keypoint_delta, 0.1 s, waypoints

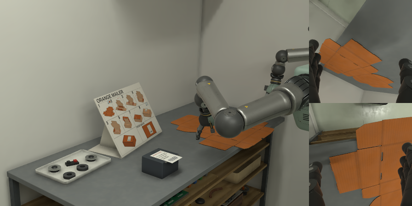R 683 613 2127, -16 97 -20, -59 -26 -77, 126, tips 0 -75 145, 23 74 147, 0 74 147, -23 74 147. L 285 604 1668, 31 83 47, -95 29 12, 126, tips 0 76 145, 23 -74 147, 0 -74 147, -23 -74 147. Base. Camera 721, 1 27 96, 100 -2 0

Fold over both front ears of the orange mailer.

R500500501500500499499501500i500500500m500500500r500500500 L583501590526534419489480544 B500500500
